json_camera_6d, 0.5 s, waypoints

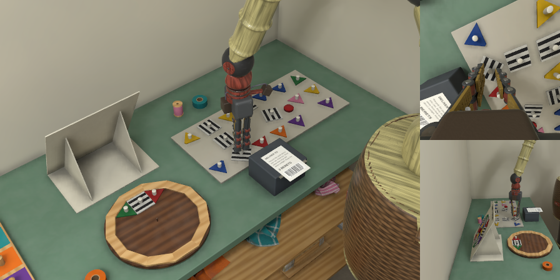R 85 3 1462, 5 73 68, -31 -64 70, 24. Camera 1066, -5 -73 -68
{"arm": {"position": [0.085, 0.003, 1.462], "rotation": [-0.948, 0.250, -0.196, -0.313, -0.636, 0.705], "gripper": 0.024}}

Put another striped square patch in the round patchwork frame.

{"arm": {"position": [0.086, 0.022, 1.480], "rotation": [-0.948, 0.248, -0.197, -0.313, -0.637, 0.705], "gripper": 0.007}}
